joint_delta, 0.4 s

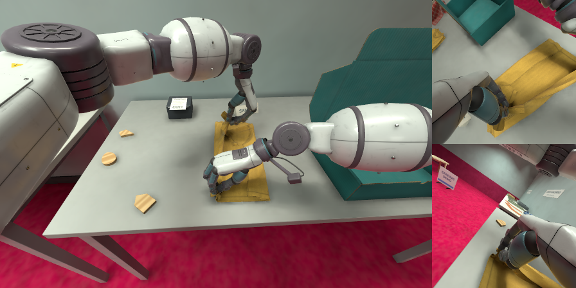R joints 123 59 -106 127 112 -28 -39, 541 -40 44, 1 30 -95, 7 95 30, 0, tips 23 52 151, 32 68 154, 6 65 152. L joints 131 5 -100 64 103 -82 -42, 810 -118 109, 11 53 -84, 15 83 54, 0, tips 22 -53 151, 29 -69 154, 6 -66 152. Torso joints 333. Base. Head -5 42. Camera 248 -8 489, 74 -7 -67, -9 -100 0

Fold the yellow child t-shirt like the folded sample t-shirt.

R427537554497588517377500t502521491i498483493m500497499 L491437478461465473453501t503480491i499517493m500505498 B500500500 E499499
